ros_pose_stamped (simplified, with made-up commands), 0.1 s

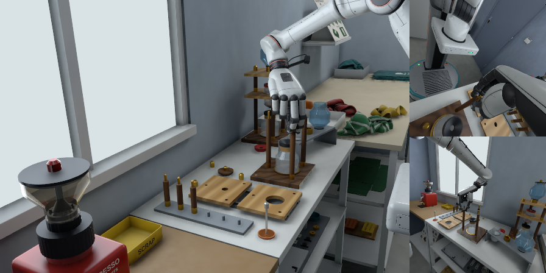R 518 -104 207, 0 0 -100, -62 79 0, 6, tips 20 52 177, 35 82 178, 8 77 177, -14 61 79, -31 60 72. Base. Camera 121 1099 593, 50 -81 -31, -86 -51 -5
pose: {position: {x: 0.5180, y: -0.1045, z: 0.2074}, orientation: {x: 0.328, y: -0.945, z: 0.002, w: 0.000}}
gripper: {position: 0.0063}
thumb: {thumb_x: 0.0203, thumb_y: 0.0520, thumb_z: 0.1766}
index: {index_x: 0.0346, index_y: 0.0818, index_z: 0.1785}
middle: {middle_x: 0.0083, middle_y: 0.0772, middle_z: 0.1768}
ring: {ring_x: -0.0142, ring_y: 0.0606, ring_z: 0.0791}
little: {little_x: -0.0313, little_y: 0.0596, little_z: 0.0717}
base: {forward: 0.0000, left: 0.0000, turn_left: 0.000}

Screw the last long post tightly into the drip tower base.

pose: {position: {x: 0.5168, y: -0.1052, z: 0.2077}, orientation: {x: 0.345, y: -0.939, z: 0.001, w: 0.001}}
gripper: {position: 0.0080}
thumb: {thumb_x: 0.0205, thumb_y: 0.0515, thumb_z: 0.1766}
index: {index_x: 0.0342, index_y: 0.0826, index_z: 0.1786}
middle: {middle_x: 0.0084, middle_y: 0.0780, middle_z: 0.1770}
ring: {ring_x: -0.0147, ring_y: 0.0603, ring_z: 0.0795}
little: {little_x: -0.0307, little_y: 0.0595, little_z: 0.0717}
